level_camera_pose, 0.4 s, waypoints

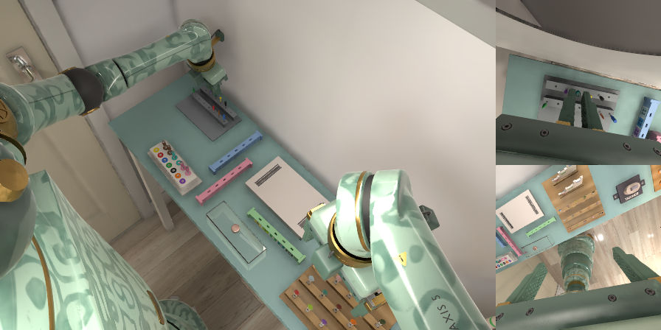R 127 565 156, 0 100 0, 48 0 -88, 110. L -86 864 747, 16 98 14, 68 0 -74, 11. Base. Camera 932, 1 87 50, 100 -1 0
R532641289500600500548500412110 L479716437516598514568500426011 B500500500

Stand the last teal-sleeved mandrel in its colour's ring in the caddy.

L478720437516598514568500427011
